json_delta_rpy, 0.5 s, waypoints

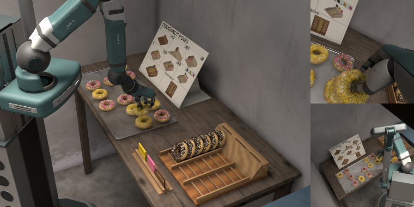R 372 293 901, -5 18 -98, 89 45 4, 12, tips 15 27 124, 15 65 125, 6 44 64. Base. Camera 836 -1047 1903, -25 78 -57, 95 31 1

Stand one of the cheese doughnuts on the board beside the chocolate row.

{"arm": {"position": {"x": 163.6, "y": -44.7, "z": 13.6}, "rotation": {"roll": 15.9, "pitch": 2.2, "yaw": -28.2}, "grip": 0.00, "thumb": {"thumb_x": 0.4, "thumb_y": 5.9, "thumb_z": -1.2}, "index": {"index_x": 0.7, "index_y": -5.7, "index_z": -1.2}, "middle": {"middle_x": 0.0, "middle_y": 0.1, "middle_z": 0.0}}}
